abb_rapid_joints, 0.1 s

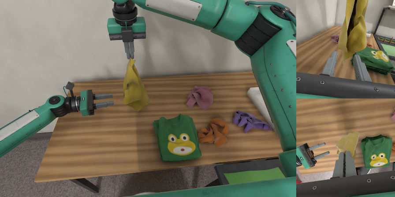R joints 100 14 -80 87 94 -102 73, 593 13 1149, 8 -1 -100, 0 -100 1, 2. L joints 36 52 -53 103 142 -39 -85, 561 121 950, 17 -98 -11, -98 -17 1, 36. Torso joints 642. Base. Head -6 49. Camera 133 -6 1430, 65 -7 -75, -10 -100 0
T_ROB_R: MoveAbsJ [100.2,14.2,-80.3,86.8,94.5,-101.7,73.3], vmax, fine, tool0;
T_ROB_R: g_MoveTo 2.3;
T_ROB_L: MoveAbsJ [36.3,52.0,-53.4,103.1,141.6,-38.7,-85.5], vmax, fine, tool0;
T_ROB_L: g_MoveTo 35.8;
Set_torso [641.7];
Set_base [0.0,0.0,0.0];
Set_head [-5.6,48.6];

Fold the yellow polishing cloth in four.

T_ROB_R: MoveAbsJ [100.2,14.1,-80.2,86.7,94.5,-101.7,73.3], vmax, fine, tool0;
T_ROB_R: g_MoveTo 0.5;
T_ROB_L: MoveAbsJ [36.4,50.5,-53.8,102.9,140.4,-37.7,-85.3], vmax, fine, tool0;
T_ROB_L: g_MoveTo 32.8;
